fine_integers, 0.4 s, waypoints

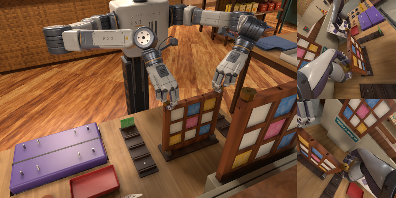R 631 -129 278, -1 -1 -100, 99 17 -1, 28, tips 14 25 124, 24 68 126, 7 68 125, -10 40 60, -21 39 54. L 630 103 279, 0 1 -100, -34 94 1, 30, tips 15 -25 124, 24 -69 125, 6 -69 126, -10 -41 63, -22 -40 57. Base. Camera 1135 -394 719, -74 29 -60, 38 92 -3
63060,-12872,27794,-20212,-24025,176,2793,1437,2524,12378,2384,6808,12551,666,6826,12542,-990,4018,5972,-2141,3918,5426,63001,10286,27851,5464,-30927,-214,2966,1456,-2454,12421,2404,-6916,12515,648,-6924,12565,-985,-4063,6321,-2157,-3964,5721,0,0,0

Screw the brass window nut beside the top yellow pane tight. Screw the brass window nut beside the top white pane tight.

63069,-13025,27797,-9984,-29711,82,2772,1377,2525,12374,2381,6782,12545,663,6829,12565,-990,4062,6450,-2123,3883,5932,62950,10157,27856,17264,-26229,-102,2950,1448,-2488,12421,2411,-6935,12496,642,-6971,12579,-991,-4008,6574,-2157,-3964,5921,-9,-17,-5
